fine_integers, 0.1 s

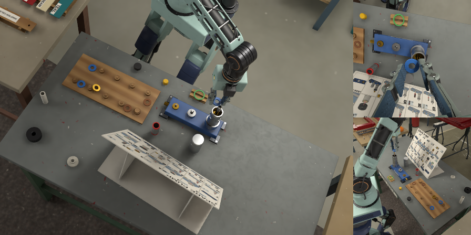R 302 375 235, 0 -2 -100, -64 77 -2, 31. Base. Camera 978 559 1495, -38 -18 -91, -64 75 12
30156,37480,23478,10744,-29464,316,3066,0,0,0

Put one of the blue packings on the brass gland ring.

29759,39011,22878,10774,-29558,115,2224,-4,1,0
